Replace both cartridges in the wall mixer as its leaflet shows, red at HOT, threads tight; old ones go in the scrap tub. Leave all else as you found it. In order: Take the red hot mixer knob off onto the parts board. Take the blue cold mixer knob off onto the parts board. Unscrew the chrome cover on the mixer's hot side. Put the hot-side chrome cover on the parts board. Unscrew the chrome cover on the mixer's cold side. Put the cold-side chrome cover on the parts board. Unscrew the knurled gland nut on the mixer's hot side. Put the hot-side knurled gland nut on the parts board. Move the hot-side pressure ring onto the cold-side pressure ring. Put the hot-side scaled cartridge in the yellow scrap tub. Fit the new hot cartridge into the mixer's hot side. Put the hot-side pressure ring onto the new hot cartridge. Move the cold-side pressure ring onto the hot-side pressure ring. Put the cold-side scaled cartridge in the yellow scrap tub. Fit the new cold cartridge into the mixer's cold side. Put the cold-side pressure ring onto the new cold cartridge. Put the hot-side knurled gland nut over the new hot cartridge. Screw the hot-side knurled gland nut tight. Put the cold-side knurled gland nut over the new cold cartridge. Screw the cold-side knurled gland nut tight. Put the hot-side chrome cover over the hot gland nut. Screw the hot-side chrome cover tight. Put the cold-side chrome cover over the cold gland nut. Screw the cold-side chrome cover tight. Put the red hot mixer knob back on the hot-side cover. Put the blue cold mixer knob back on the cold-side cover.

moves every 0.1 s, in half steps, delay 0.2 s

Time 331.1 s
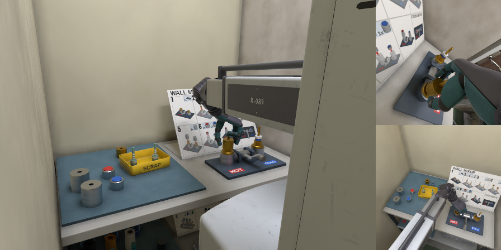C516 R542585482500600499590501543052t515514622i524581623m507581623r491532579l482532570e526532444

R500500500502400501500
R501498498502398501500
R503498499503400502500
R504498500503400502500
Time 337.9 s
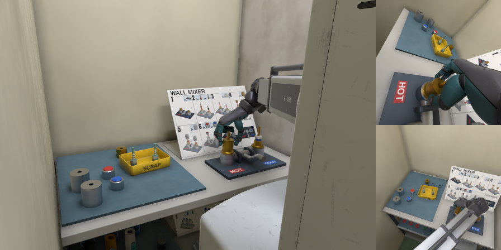C516 R542585481500600500400500500041t515519622i524577623m506573623r492531578l482532570e568532460

Rt500505500i500493500
Rt500505500i500493500
R500500500500502500500t500503499i500496499m500497499
R500500500500506500500t501509497i499493498m499494498r500499497l501500498
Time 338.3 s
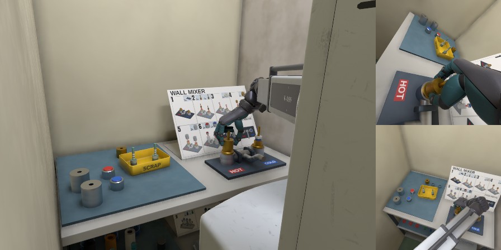C516 R542585481500600500400500499036t515522622i524571623m507574623r492531578l482532570e568532461

R499500502500512500500t502516495i499491498m499491497r500499496l502499496
R499500502500522500500t503517495
R499498502500540500500i499491499m500492498r500499496l502499496
R499498502500562500500r500499496l501499496
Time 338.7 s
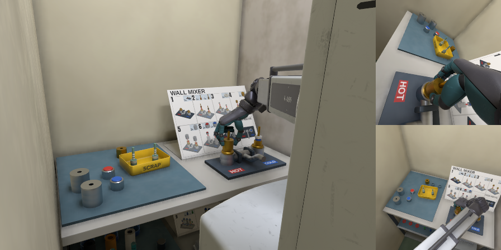C516 R542585481500600500400500503033t514523622i524570623m506573622r492531576l482532569e568532460

R499500502500580500500t502516496i498491498r500499496
R499500502501592498500r500499496l501499496
R499500502501598498500r500499496l501500496
R499500502501600498500
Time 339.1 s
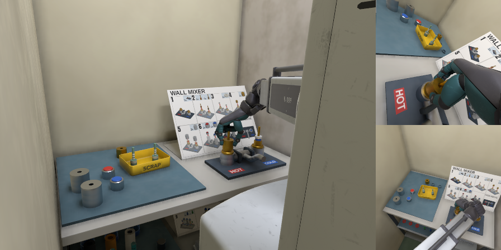C516 R542585481500600499410500543033t515523622i525570623m506572622r492530572l483530563e567532449

R499500502501600498500r500499496l501500498
R499500502501600498500i498490498r500499496l500500498
R499500502501600498500
R499500502501600498500
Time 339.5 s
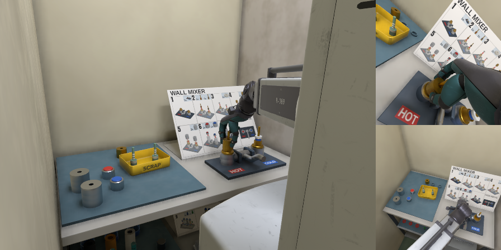C516 R542585482500600499469501595033t515524622i524570623m506572622r492528568l484530559e553532431

R501500503501600498500r500500497l500501499
R501500503501600498500
R501500503499602497500
R501500503499602497500
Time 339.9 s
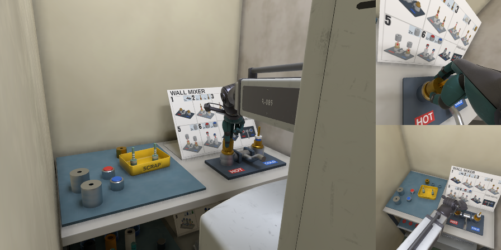C516 R542585482499600500540501592033t515524622i524570623m506572622r492528565l483530557e538532432

R501500503498602499500
R502500501497600498500
R502500501497600498500
R502500501497602498500
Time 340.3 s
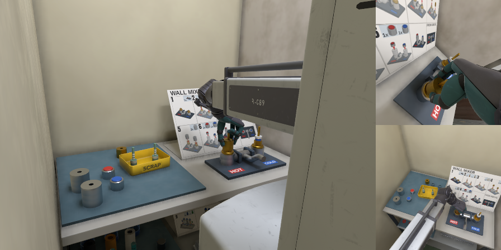C516 R542585482499600501587500550033t515524622i524570623m506572622r492528564l483531556e527532441

R502500501497594501500
R502500501497582501500t500514496i499491498m500493498r499501499
R502500501497564501500t500506498i499496499m500497499r500500499
R502500501498544499500t501500500i500501500m500501500r500499500
